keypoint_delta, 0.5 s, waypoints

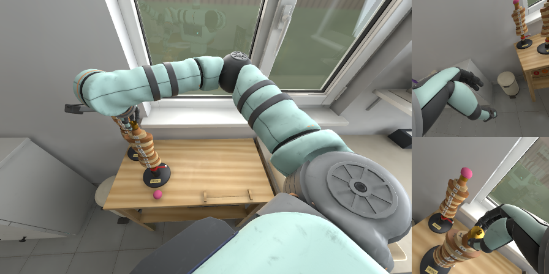R -235 317 337, -16 99 0, -4 -1 100, 22, tips 13 21 104, 18 56 105, 3 56 106. L -527 277 -181, 17 98 11, 54 0 -84, 51, tips 12 -7 104, 18 -71 105, 3 -71 105. Base. Head -33 45. Camera 683, 2 74 67, 100 -3 0

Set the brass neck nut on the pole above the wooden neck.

R494499506532501486493502487t500497500i500503500m500503500 L500500500502500496497500503t500501500i500500500m500500500 B500500500
